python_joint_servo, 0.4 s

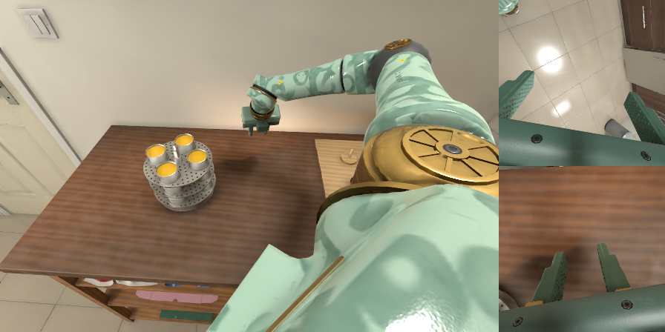R joints 89 81 -110 91 -134 64 51, 442 -591 132, 29 -30 -91, -71 -70 1, 38. L joints 134 24 -127 114 158 -113 108, 350 208 328, -19 48 -86, 4 88 48, 110. Torso joints 425. Base. Head -53 46. Camera 87 -65 614, 42 -56 -72, -80 -60 0
right.servo_j([1.554, 1.412, -1.915, 1.581, -2.334, 1.112, 0.888])
right.gripper.move(0.038)
left.servo_j([2.334, 0.412, -2.225, 1.996, 2.751, -1.966, 1.880])
left.gripper.move(0.110)
torso.move(0.425)
base.move(0.000, 0.000, 0.000)
head.move(-0.933, 0.798)

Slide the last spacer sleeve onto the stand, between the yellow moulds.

right.servo_j([1.540, 1.357, -2.000, 1.455, -2.443, 1.099, 1.216])
left.servo_j([2.332, 0.411, -2.225, 1.995, 2.749, -1.965, 1.880])
torso.move(0.426)
base.move(0.000, 0.000, 0.001)
